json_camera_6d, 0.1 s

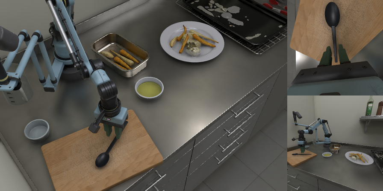R -101 128 1040, 2 67 74, -95 -22 22, 25. Camera 942, -1 -65 -76
{"arm": {"position": [-0.101, 0.128, 1.040], "rotation": [-0.316, 0.706, -0.634, -0.949, -0.224, 0.224], "gripper": 0.025}}

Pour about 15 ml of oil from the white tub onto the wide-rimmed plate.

{"arm": {"position": [-0.088, 0.099, 1.064], "rotation": [-0.155, 0.746, -0.648, -0.987, -0.090, 0.132], "gripper": 0.025}}
